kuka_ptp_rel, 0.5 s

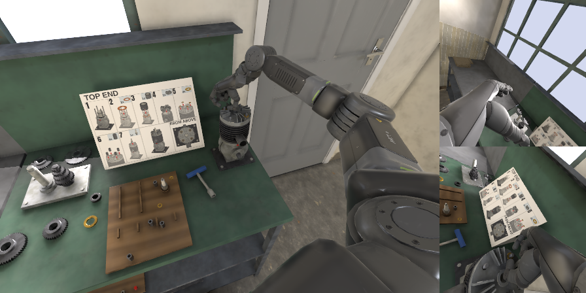R joints 66 58 -57 69 89 -63 -26, 573 -408 1032, 0 0 -100, 87 50 0, 12, tips 18 27 107, 18 65 108, 7 44 67, -10 42 59, -22 40 54. L joints 75 118 -17 132 103 -64 107, 281 351 1432, 71 -55 -43, -63 -78 -3, 96, tips 15 12 123, 21 -106 124, 4 -106 125, -13 -107 122, -28 -104 102. Torso joints 380. Base. Head -34 45. Camera 58 -45 1474, 58 -39 -71, -55 -83 0

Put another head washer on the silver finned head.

R: PTP_REL {A1 1.50, A2 0.07, A3 0.29, A4 0.34, A5 -0.22, A6 -1.72, A7 0.77}
R: GRIP(13.9)
R: SET_middle({middle_x 0.0, middle_y -0.2, middle_z 4.0})
R: SET_ring({ring_x 0.1, ring_y -0.5, ring_z 2.5})
R: SET_little({little_x -0.2, little_y 0.2, little_z 2.1})
